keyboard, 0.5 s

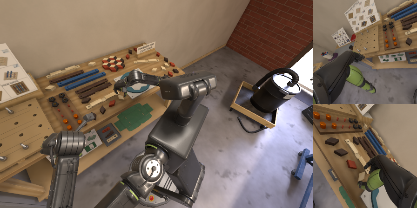R -145 774 660, 1 100 1, -93 1 37, 29, tips 15 17 124, 15 77 125, 6 44 74, -10 40 66, -22 39 60. L -278 601 203, 0 100 0, 94 0 -34, 96, tips 15 12 123, 21 -106 124, 4 -106 125, -13 -107 122, -28 -104 102. Base. Camera 889, 11 79 61, 99 -14 0

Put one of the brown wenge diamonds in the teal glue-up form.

R> a87 f42 s54 q3 L> a31 f5 s86 q3
